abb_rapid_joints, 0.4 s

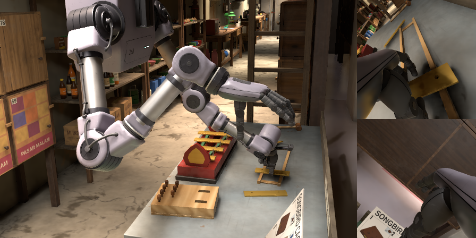R joints 11 27 132 23 -80 11, 522 -326 439, 36 1 -93, 92 14 36, 96, tips 15 -12 123, 26 105 124, 5 106 125, -16 106 122, -40 102 103. L joints 23 1 36 -38 -69 113, 479 389 15, 0 0 -100, 11 -99 0, 27, tips 15 -17 108, 24 -76 110, 5 -43 74, -11 -40 66, -27 -37 59. Torso joints 638. Base. Camera 618 -1226 728, -30 91 -29, 95 31 -3
T_ROB_R: MoveAbsJ [10.8,27.3,131.7,23.4,-80.3,11.1], vmax, fine, tool0;
T_ROB_R: g_MoveTo 96.0;
T_ROB_R: Set_thumb [15.0,-12.1,123.1];
T_ROB_R: Set_index [25.9,105.4,124.4];
T_ROB_R: Set_middle [5.0,106.3,125.3];
T_ROB_R: Set_ring [-16.1,106.2,121.7];
T_ROB_R: Set_little [-39.7,102.0,103.2];
T_ROB_L: MoveAbsJ [23.4,1.1,36.5,-38.4,-69.4,112.9], vmax, fine, tool0;
T_ROB_L: g_MoveTo 27.4;
T_ROB_L: Set_thumb [15.3,-17.1,108.1];
T_ROB_L: Set_index [23.5,-75.6,109.5];
T_ROB_L: Set_middle [5.0,-43.3,74.3];
T_ROB_L: Set_ring [-11.3,-40.2,66.1];
T_ROB_L: Set_little [-27.0,-37.5,59.2];
Set_torso [637.5];
Set_base [0.0,0.0,0.0];

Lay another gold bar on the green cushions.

T_ROB_L: MoveAbsJ [23.3,1.2,36.7,-38.4,-69.4,112.9], vmax, fine, tool0;
T_ROB_L: g_MoveTo 20.4;
T_ROB_L: Set_thumb [15.3,-24.1,108.1];
T_ROB_L: Set_index [22.5,-70.6,109.5];
T_ROB_L: Set_middle [5.0,-43.0,73.6];
T_ROB_L: Set_ring [-11.4,-40.4,65.6];
T_ROB_L: Set_little [-27.3,-37.4,59.3];
Set_base [0.0,0.1,0.0];
